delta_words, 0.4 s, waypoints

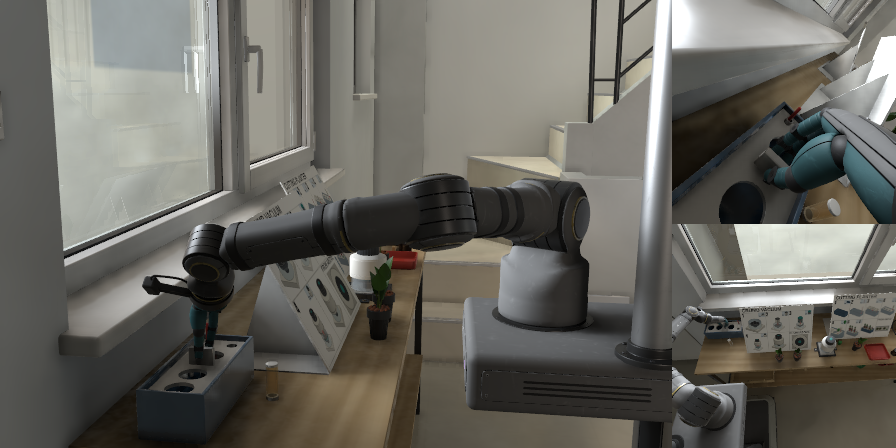R -211 397 1088, -17 99 4, 4 -4 100, 13, tips 11 26 105, 18 53 106, 3 51 107. Base. Camera 487, 0 18 98, 100 0 0

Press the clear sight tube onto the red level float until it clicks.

R open 14t501493499i499506499m500509498 B500500500
